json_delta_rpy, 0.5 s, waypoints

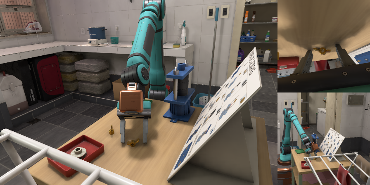R 845 -13 816, 70 8 -71, -12 99 0, 60. Camera 1333 107 1170, -91 -18 -36, -18 98 -5

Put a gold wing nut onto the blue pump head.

{"arm": {"position": {"x": 1.0, "y": -3.0, "z": -0.6}, "grip": 0.18}}
